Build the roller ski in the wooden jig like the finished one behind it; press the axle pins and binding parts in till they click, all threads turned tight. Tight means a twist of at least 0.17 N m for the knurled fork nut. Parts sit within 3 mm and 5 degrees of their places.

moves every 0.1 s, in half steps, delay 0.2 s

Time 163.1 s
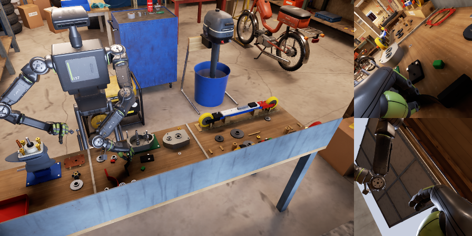C540 R348745501539500408546413520057t515511625i524583626m507583626r490540566l479539560e264715524 L440770484521598507407522469000t515458624i524447626m506446625r491460561l479460555e436702537

Li497509496r499500497l500499498
L503498502
hold
Lr500499499l500499498
hold
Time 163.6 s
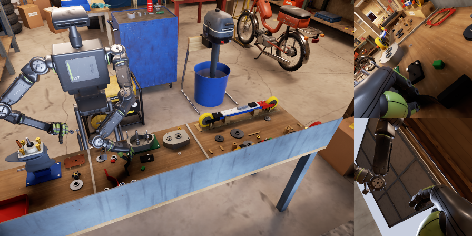C540 R348745501539500408546413520057t515511625i524583626m507583626r490540566l479539560e264715524 L440770484521598507407522469000t514458624i523447626m506446625r490459557l478459552e436702537

hold
R490498530 L502478504500502500500r500499499
R478498561 L505458504500508500500
R471498581 L514446508500530503500e567462509
R470496585 L525442517504552505500t503483494r500498499e596452523
R474496576 L536436522505562506500e609442539
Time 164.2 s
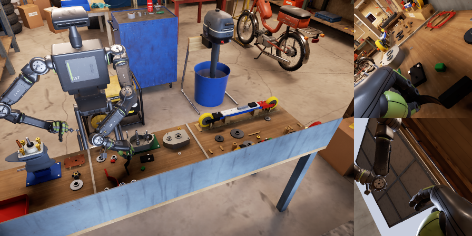C540 R344745509539500408546413520057t515511625i524583626m507583626r490540566l479539560e261716528 L440765484521598506406521474000t514458624i523447626m506446625r490458556l478459551e444697538

R480496563 L542432525504566508500e609438551
R488498536 L543432526505568509500e605434563
R497500513 L543432526505568509500e597436575
R500500503 L546434525504566508500e590438587
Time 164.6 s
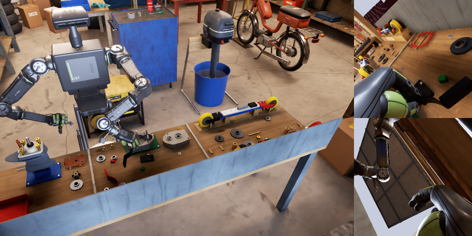C540 R339745524539500408546413520057t515511625i524583626m507583626r490540566l479539560e259717532 L448751488517599500404517520000t514458624i523447626m506446625r490457556l478459551e468684549

L545434527504566508500
L545432527504566508500
L546432525504568508500
L544436524505568509500
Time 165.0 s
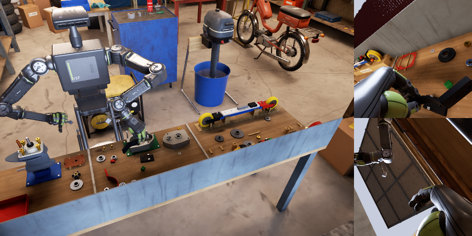C540 R339745524539500408546413520057t515511625i524583626m507583626r490540566l479539560e259717532 L458737493510599498424509565000t514458624i523447626m506446625r490457556l478459551e485672570

L540440523505568509500e531468600
L534448518504568508500
L527458514502564507500
L515474507500542503500
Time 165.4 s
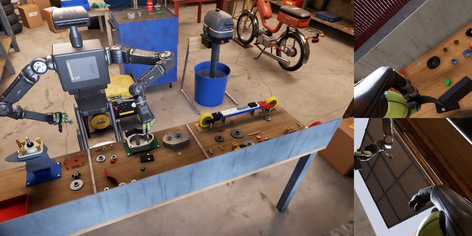C540 R339745524539500408546413520057t515511625i524583626m507583626r490540566l479539560e259718532 L467725498503600499465502594000t514458624i523447626m506446625r490457556l478459551e493666591

hold
hold
L499500502502500501500
L499498502
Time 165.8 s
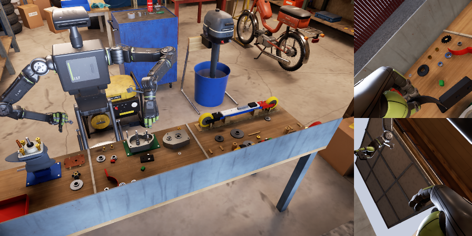C540 R339745524539500408546413520057t515511625i524583626m507583626r490540566l479539560e259717532 L469721500500600499489501599000t514458624i523447626m506446625r490457556l478459551e494666596

L499498502500500500500
hold
B501505503
B504513508
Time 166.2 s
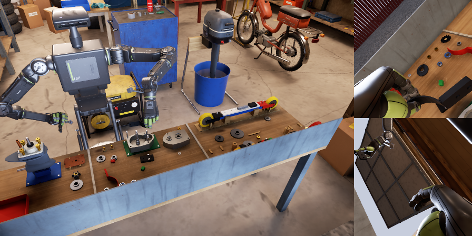C540 R339745524539500408546413520057t515511625i524583626m507583626r490540566l479539560e259717532 L469721500500600500489500599000t514458624i523447626m506446625r490457556l478459551e494666595

B508524515
B511534521
B513543527
B515550531
